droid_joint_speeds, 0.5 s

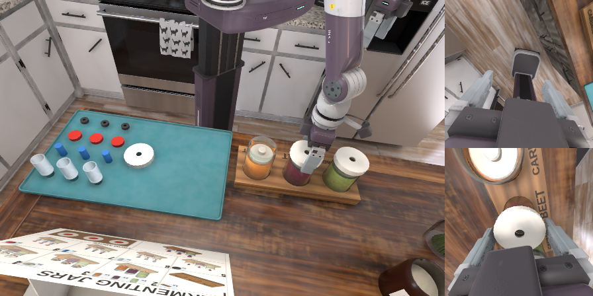R joints 6 49 29 74 0 28 137, 505 -235 128, 1 0 -100, -60 80 -1, 94. L joints -6 8 29 109 0 34 7, 385 152 300, 0 0 -100, 0 -100 0, 94. Torso joints 974. Base. Camera 664 -715 641, -46 45 -76, 63 77 8

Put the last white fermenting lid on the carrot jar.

[0.02, -0.15, 0.00, 0.10, 0.00, 0.05, -0.04, 0.00, 0.00, 0.00, 0.00, 0.00, 0.00, 0.00, 0.00, 0.00, 0.000, 0.000, 0.000, 0.000]
